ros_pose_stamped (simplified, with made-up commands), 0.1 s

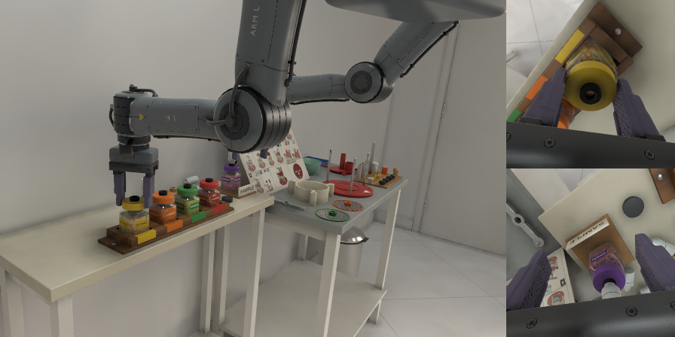R 574 -74 963, 0 0 -100, 0 100 0, 94. L 404 337 916, 0 0 -100, 59 80 0, 53. Base. Camera -434 572 1220, 81 -53 -24, -53 -84 7
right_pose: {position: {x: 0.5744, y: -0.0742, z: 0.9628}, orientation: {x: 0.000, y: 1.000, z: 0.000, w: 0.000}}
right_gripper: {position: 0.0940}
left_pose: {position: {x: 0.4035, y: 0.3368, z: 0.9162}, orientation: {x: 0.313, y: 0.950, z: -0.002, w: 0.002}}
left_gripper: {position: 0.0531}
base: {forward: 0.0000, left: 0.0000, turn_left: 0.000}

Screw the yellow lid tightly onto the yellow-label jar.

right_pose: {position: {x: 0.5742, y: -0.0749, z: 0.9626}, orientation: {x: 0.000, y: 1.000, z: 0.000, w: 0.000}}
left_pose: {position: {x: 0.4033, y: 0.3354, z: 0.9147}, orientation: {x: 0.488, y: 0.873, z: -0.003, w: 0.001}}
left_gripper: {position: 0.0435}
base: {forward: -0.0001, left: 0.0000, turn_left: 0.000}
